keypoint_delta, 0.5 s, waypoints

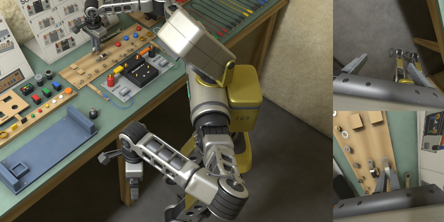R -261 1370 1517, 0 100 0, -74 0 67, 11. L -51 1164 718, 0 100 0, -5 0 100, 110. Base. Camera 2279, 3 76 64, 100 -4 0

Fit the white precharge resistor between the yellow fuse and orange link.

R607460437491500507507500492 L500500500
